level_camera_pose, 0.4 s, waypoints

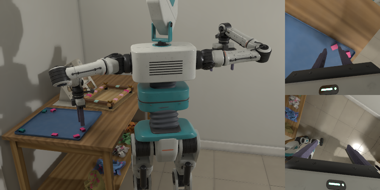R 499 545 1770, 0 100 0, 100 0 9, 128. L -399 801 1561, -1 100 1, 41 1 -91, 49. Base. Camera 1623, -1 38 93, 100 3 0
R625636693500600500600500509128 L400700640499600501541501409049 B500500500

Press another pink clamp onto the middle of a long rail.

R625637693 L401700641499600501541501409049 B498500506
